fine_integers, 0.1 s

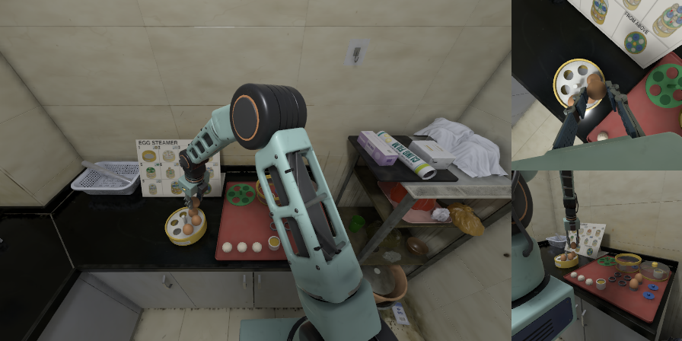R 516 377 155, 18 24 -95, 83 -56 2, 41. Base. Camera 4 133 763, 75 -2 -66, -2 -100 0
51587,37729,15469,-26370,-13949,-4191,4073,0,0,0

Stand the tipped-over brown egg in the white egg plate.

51781,39755,15285,-24975,-15286,-4674,3703,-6,-14,0
